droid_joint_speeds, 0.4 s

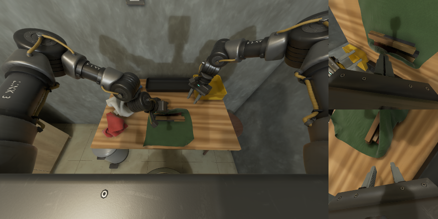R joints 104 22 -126 87 -48 29 26, 554 -166 90, -16 27 -95, 74 67 6, 40. L joints 96 17 -117 122 -34 -34 -7, 469 -10 94, 35 -51 -79, 21 86 -46, 2. Torso joints 717. Base. Head 0 55. Camera 122 0 602, 57 0 -82, 0 -100 0

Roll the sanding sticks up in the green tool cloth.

[0.00, 0.00, 0.00, 0.00, 0.00, 0.00, 0.00, 0.64, -0.09, -0.25, -0.15, 0.16, -0.17, -0.63, 0.24, 0.97, 0.000, 0.000, 0.000, 0.000, 0.00, 0.00]
